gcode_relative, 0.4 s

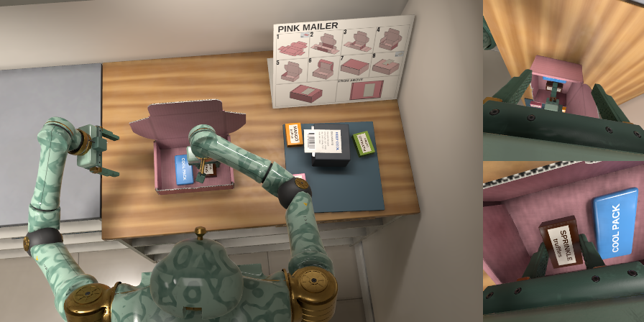R 496 -13 871, 0 0 -100, -2 100 0, 49. L 498 250 1010, 1 -46 -89, 100 0 0, 100. Base. Camera 31 -75 2306, 31 -3 -95, -8 -100 1

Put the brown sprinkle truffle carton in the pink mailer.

T1 G91 G1 X-0.8 Y-0.3 Z-0.6 A0.0 B0.0 C0.0 S63.1
